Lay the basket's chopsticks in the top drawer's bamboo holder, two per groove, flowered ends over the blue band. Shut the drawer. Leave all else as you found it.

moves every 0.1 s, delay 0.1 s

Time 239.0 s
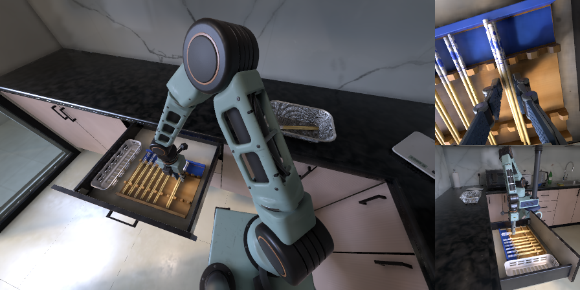C554 R452668323500600500596500471022e500525310

hold
R500500500500500500478
hold
hold
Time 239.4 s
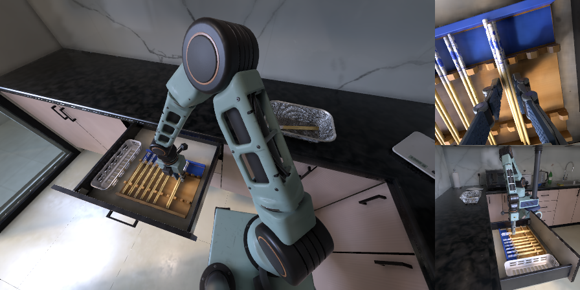C554 R452668323500600500596500471016e500525310

hold
hold
hold
hold
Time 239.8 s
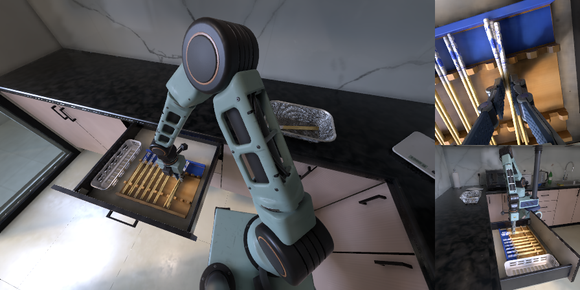C554 R452668323500600500596500471012e500525310

hold
hold
hold
hold
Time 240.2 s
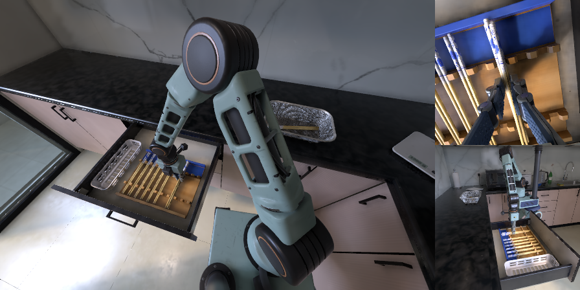C554 R452668323500600500596500471012e500525310

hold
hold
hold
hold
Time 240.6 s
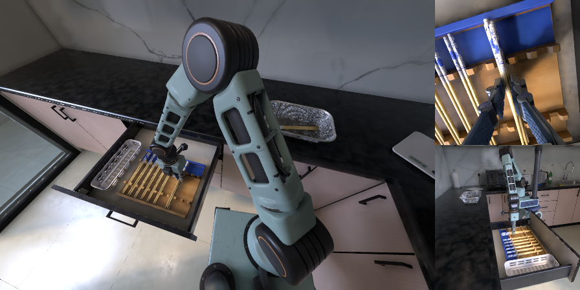C554 R452668323500600500596500471012e500525310

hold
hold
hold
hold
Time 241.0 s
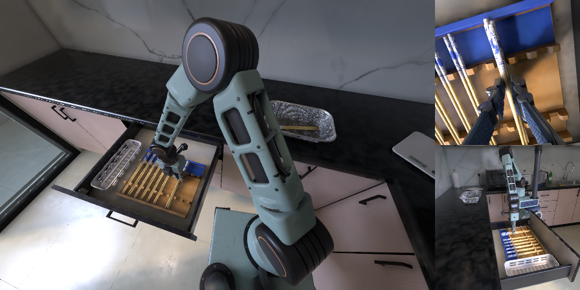C554 R452668323500600500596500471012e500525310

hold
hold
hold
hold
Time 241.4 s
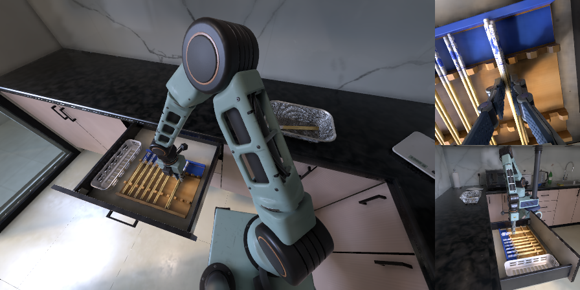C554 R452668323500600500596500471012e500525310

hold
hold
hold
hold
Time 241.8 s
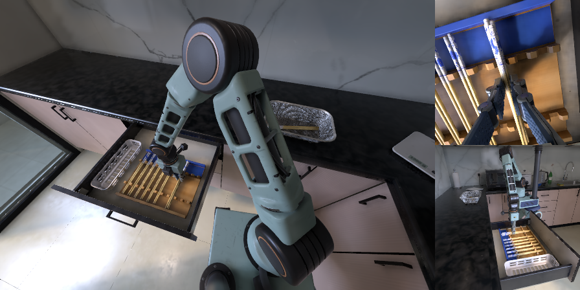C554 R452668323500600500596500471012e500525310

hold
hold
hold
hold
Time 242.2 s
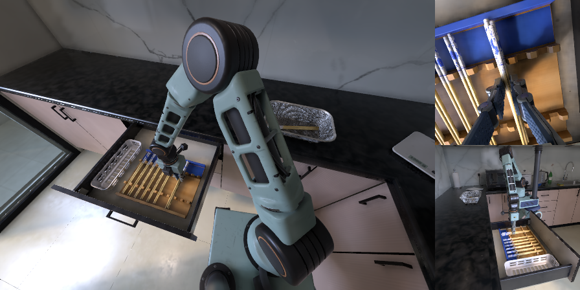C554 R452668323500600500596500471012e500525310

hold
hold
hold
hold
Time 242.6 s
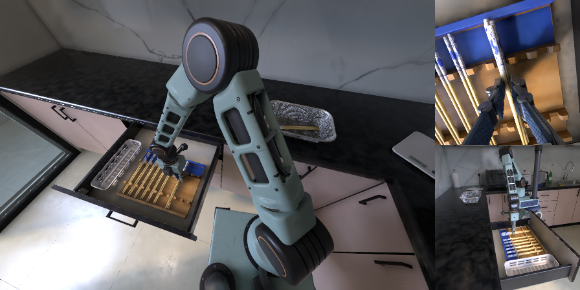C554 R452668323500600500596500471012e500525310

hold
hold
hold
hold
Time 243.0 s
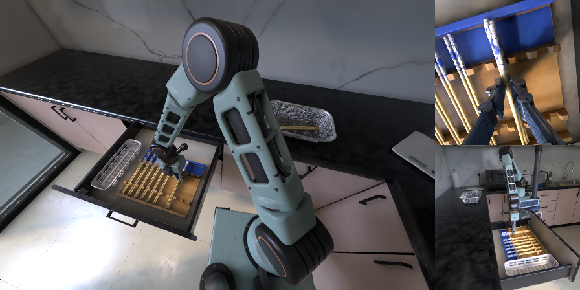C554 R452668323500600500596500471012e500525310

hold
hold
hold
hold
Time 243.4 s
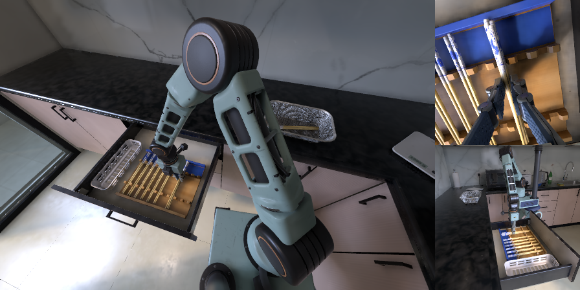C554 R452668323500600500596500471012e500525310

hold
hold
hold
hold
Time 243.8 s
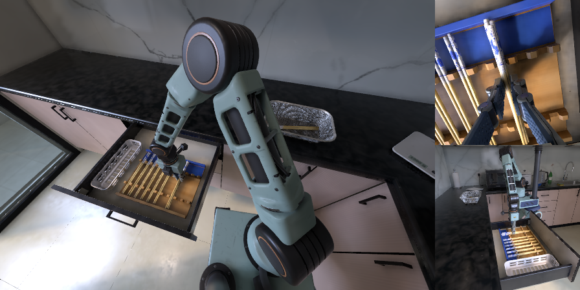C554 R452668323500600500596500471012e500525310

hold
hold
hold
R500496500
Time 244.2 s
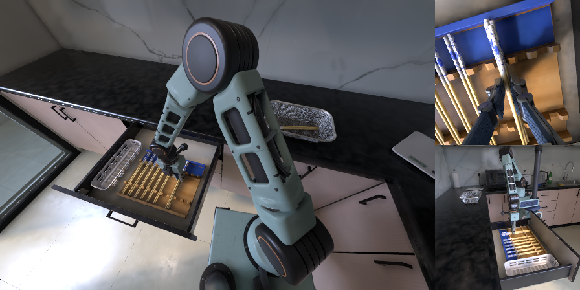C554 R452668323500600500596500471012e500525310

R500489500
R500484500
R500484500
R500489500
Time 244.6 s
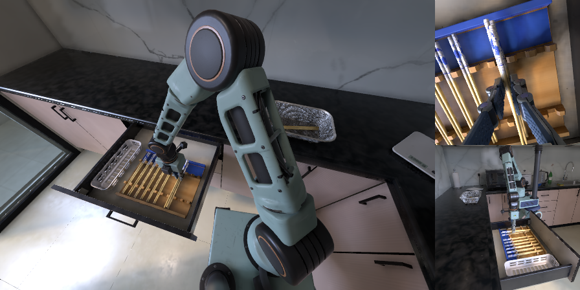C554 R452663323500600500596500471012e503522307

R500495500
hold
hold
hold
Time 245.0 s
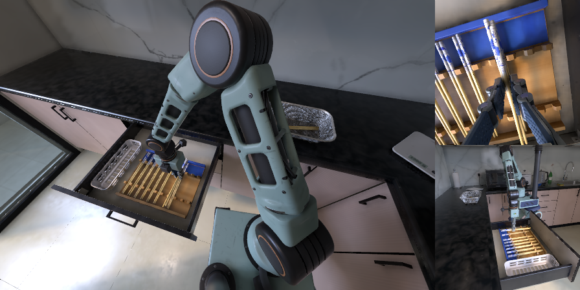C554 R452661323500600500596500471012e504521307

hold
hold
hold
hold
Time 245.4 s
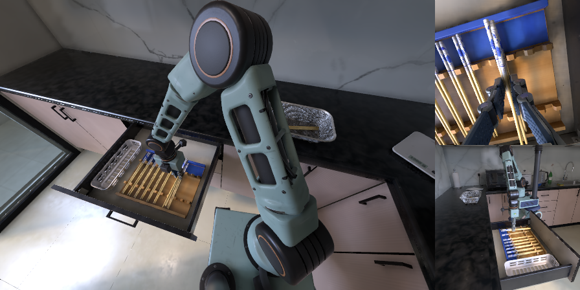C554 R452661323500600500596500471012e504521307

hold
hold
hold
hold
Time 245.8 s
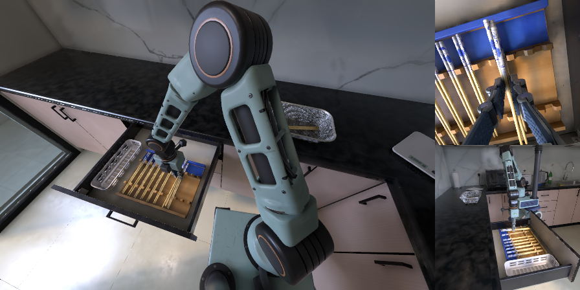C554 R452661323500600500596500471012e504521307

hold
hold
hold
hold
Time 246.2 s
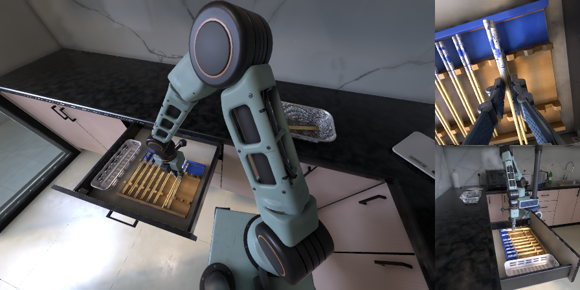C554 R452661323500600500596500471012e504521307

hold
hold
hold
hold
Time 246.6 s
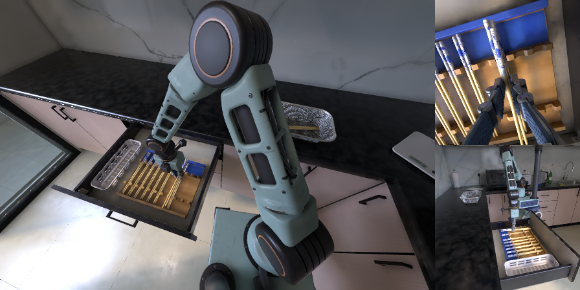C554 R452661323500600500596500471012e504521307

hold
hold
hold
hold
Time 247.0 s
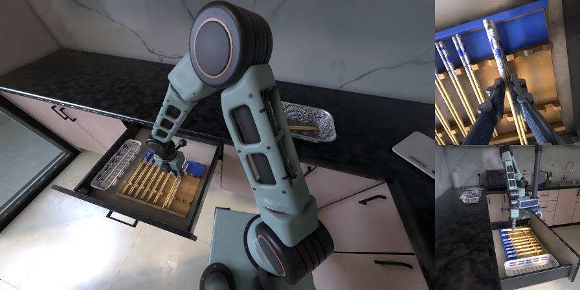C554 R452661323500600500596500471012e504521307

R498500501
R488500504
R478502506
R480511505
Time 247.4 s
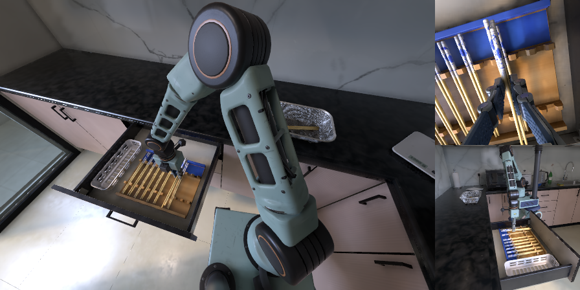C554 R449661324500600500596500471012e501524308

R489519503
R496519502
R499514501500500500510
R500507500500500500505
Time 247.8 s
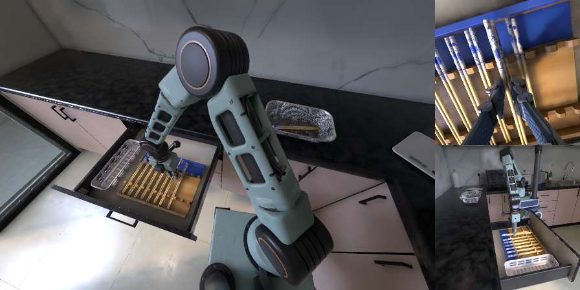C554 R445668325500600500596500471012e496529311

hold
hold
hold
hold
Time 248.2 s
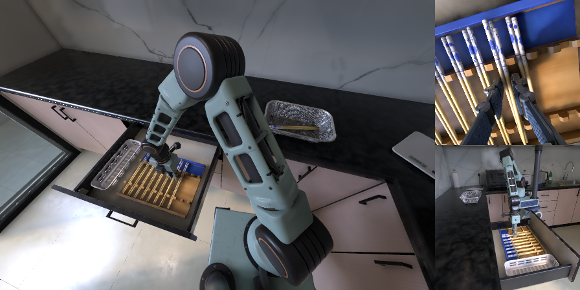C554 R445669325500600500596500471017e496530311

hold
hold
R498496494500500500504
R495493486
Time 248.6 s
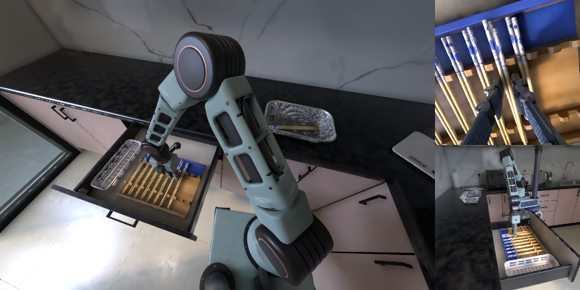C554 R445669325500600500596500471017e496529310

R493494477e495494490
R492498471e492495489
R493501472
R494502475
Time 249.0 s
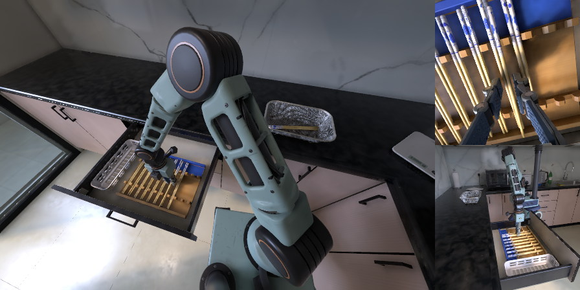C554 R441667315500600500596500471021e492527305

R496501486
hold
hold
R501501500500500500479
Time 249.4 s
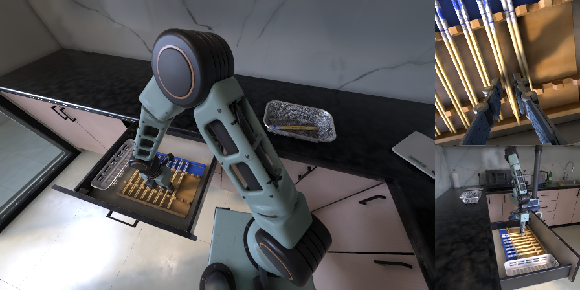C554 R440668310500600500596500471021e491526304

hold
R500500500
hold
hold
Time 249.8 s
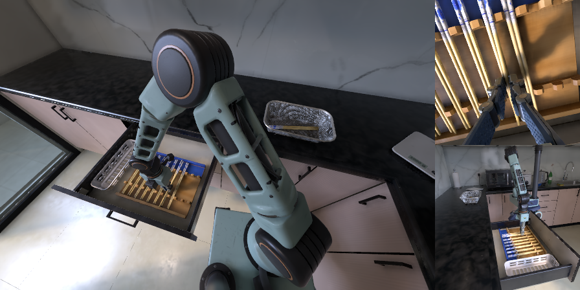C554 R440668310500600500596500471006e491526303

hold
hold
hold
R500499500
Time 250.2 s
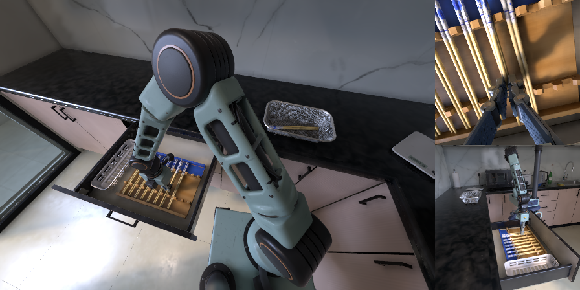C554 R440668310500600500596500471005e491526303

R500493500
R500486500
R500484500
R500486500
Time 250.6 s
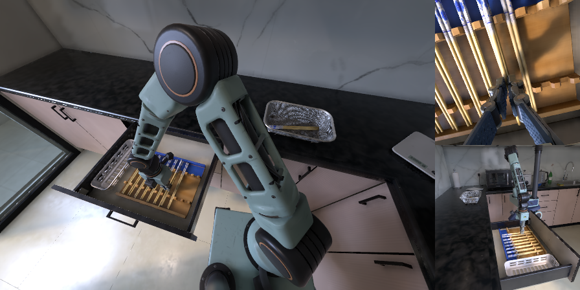C554 R440663310500600500596500471005e493524302

R500492500
hold
hold
hold
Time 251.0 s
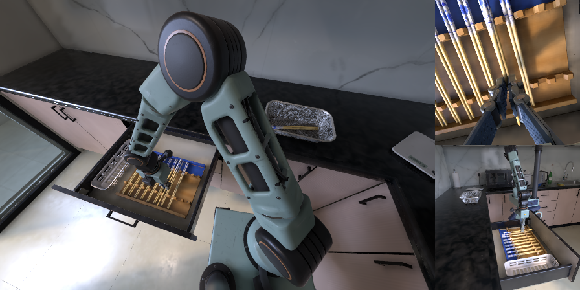C554 R440661310500600500596500471005e494522302

R513500498
R528500496499500500500
R537500495498500501500
R538503495
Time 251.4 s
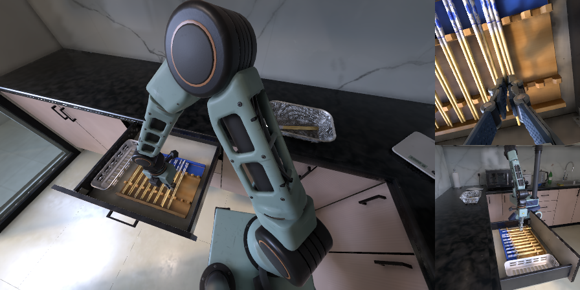C554 R450661309499600499596500471005e500519301

R527513496
R513522498e493510509
R504522499e489513509
R501516500500499500512e490510505
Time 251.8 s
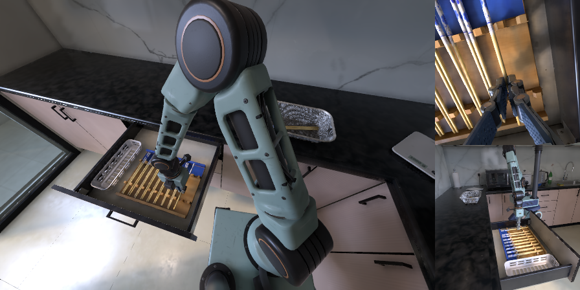C554 R458668307500600498596500471005e499521303

R500508500
R500502500500500500500
hold
hold
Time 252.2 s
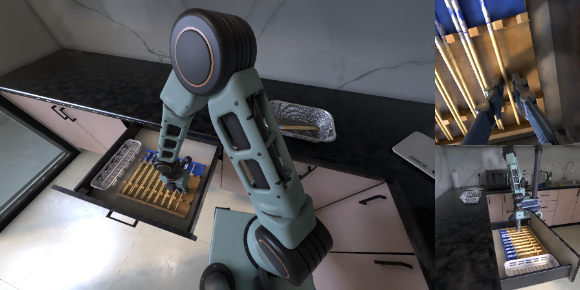C554 R458670307499600498596500472018e498522304

hold
R500488500
R500476502500500500488
R499474509502500499500
R497480519503500499500
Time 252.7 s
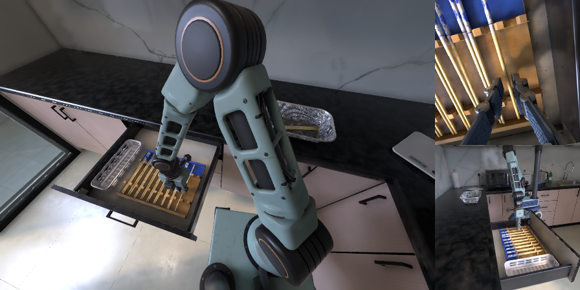C554 R458663308499600499596500472014e503517301

R495489534506500498500
R494497546509500497500
R492502550510500497500
R493502552510500497500
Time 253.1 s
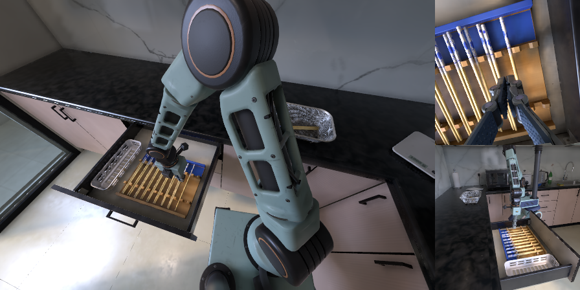C554 R455659327503599510596500472002e501519301

R493502552510500497500e487512507
R493502549510500498500e487512507
R494505542510500498500e486512505
R496508533508500498500e486513504
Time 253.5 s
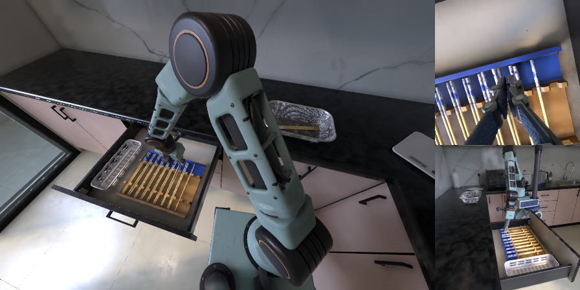C554 R453660346507597522596500471002e495524305

R497513517
R498515504502500500500
R498510494
R497504491
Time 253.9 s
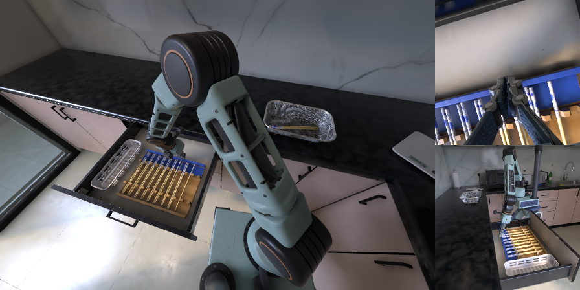C554 R452666351509596527596500471002e491528306

R499501494
R500499498
R500492500
R500486502
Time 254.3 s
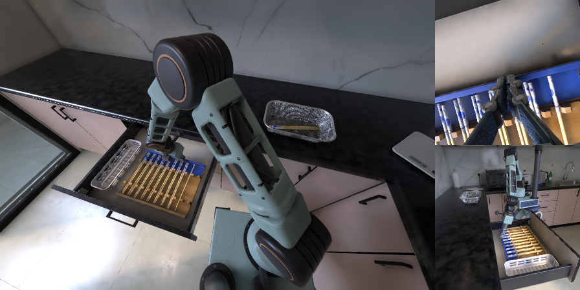C554 R451665349508596527596500471002e491527304

R501484502
R500487502
R500492501
hold
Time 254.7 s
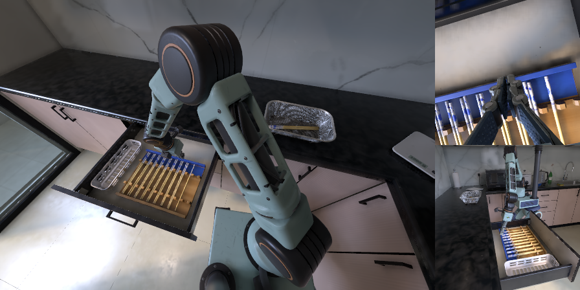C554 R451659350508596528596500471002e494524303

hold
hold
R499487497
R498470494500498500533
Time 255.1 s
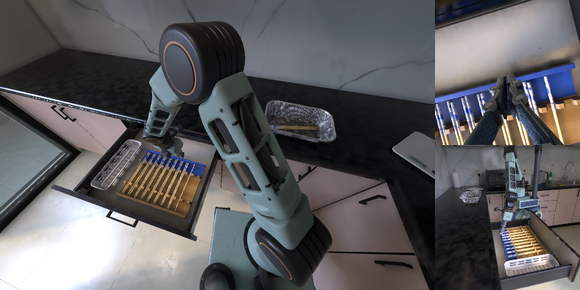C554 R451657350508596527596500471002e495523302

R498454496499492501500
R500445500497485501500
R506440505496481501500
R513439508496479501500
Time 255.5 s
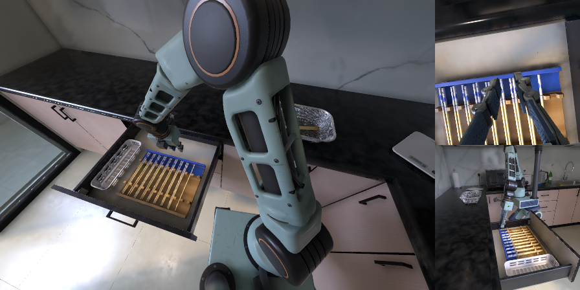C554 R452635349502597526599501490035e509512296

R528447514496477501500
R542459518496476500500
R552471522496477500500
R557478522496479500500
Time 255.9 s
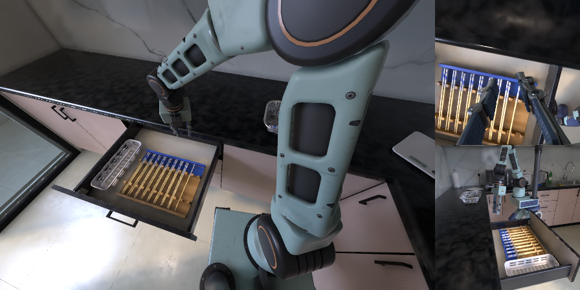C554 R468616356493598520597502524035e527504289

R561484522496480500500e533496496
R560488521497480499500e530499500
R561490520497481499500e526501501
R562490518497481499500
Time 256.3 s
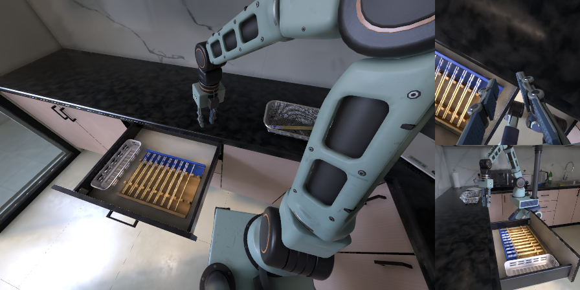C554 R494610365489599512586503551035e541503287

R564490515497480498500
R565490512497479497500
R563490508498479498500
R564490505498479498500
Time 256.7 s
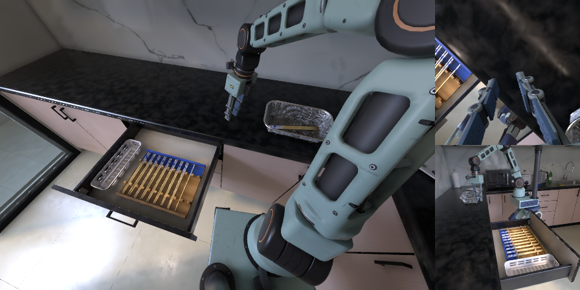C554 R522605370489599504567505574035e551505288

R566489502498478497500
R565490501497478496500
R564490499497478496500
R565491498498478497500e524508501
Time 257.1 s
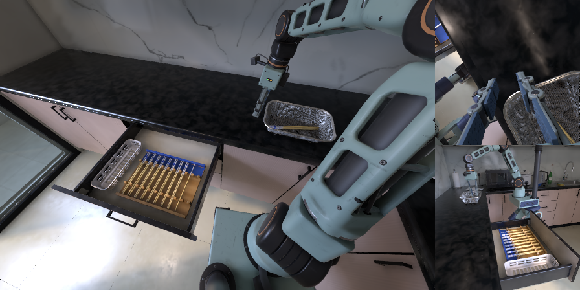C554 R551601370493600497540506592035e560507288

R565494497498480497500
R562499497498483497500
R556504497499486497500
R551509497499489498500
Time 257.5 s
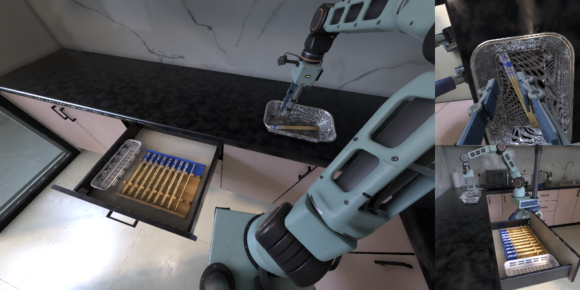C554 R577600368497600493515508599035e569511288

R547514497500492498500
R545517497500494498500
R537514497500496499500
R527511499500497499500
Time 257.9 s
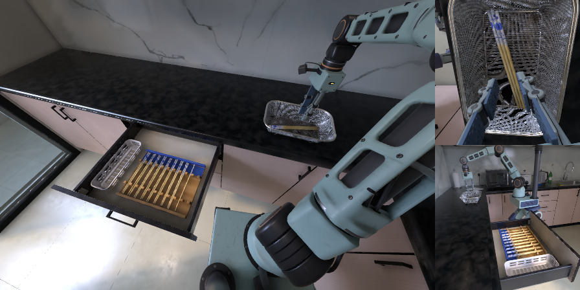C554 R596606367499600492505508600035e577515290

R514506499
hold
R500500500
hold
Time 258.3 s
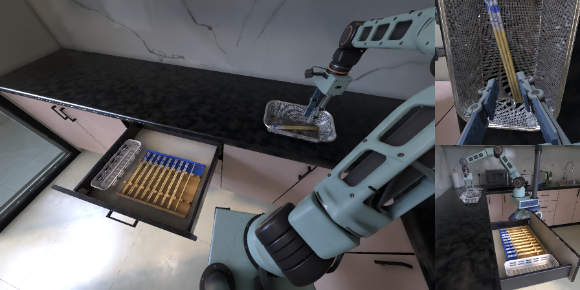C554 R600607367500600492504508600035e579516290

R500502500500500500488
R499512500503500500500
R500523500506500500500
R500525500505500500500
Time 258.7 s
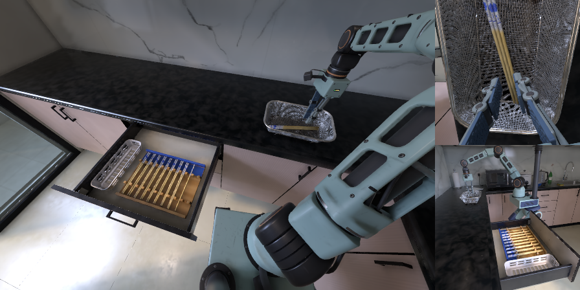C554 R600613367500600496504504600023e579516289

R500522500503500500500
R500519500e507504500
R500516499
R500513500
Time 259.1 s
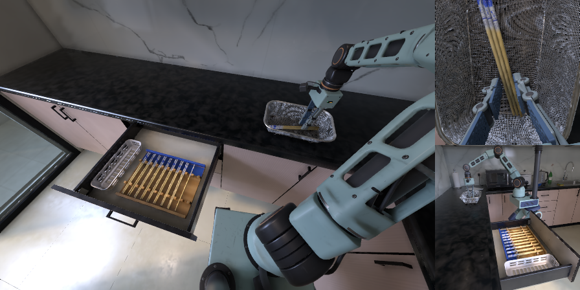C554 R600621367500600499504501600023e582518289

R500511500
hold
hold
R500501500500500500477
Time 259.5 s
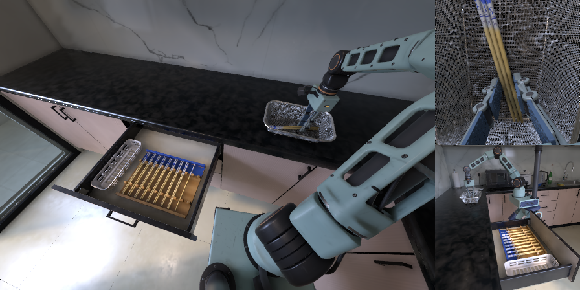C554 R600624367500600499504501600023e582518289

hold
hold
hold
hold
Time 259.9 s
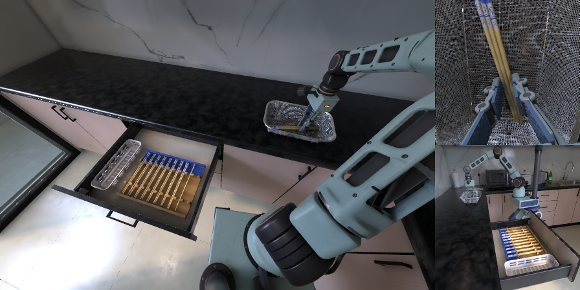C554 R600624367500600499504501600017e582518289

hold
hold
hold
hold
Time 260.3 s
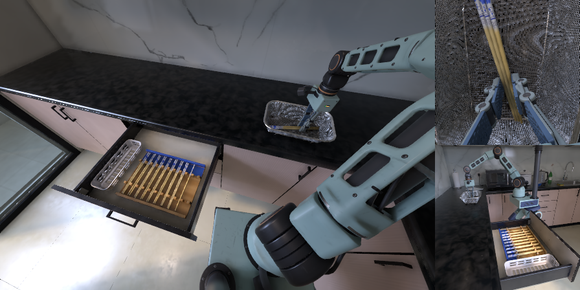C554 R600624367500600499503501600017e582518289

hold
hold
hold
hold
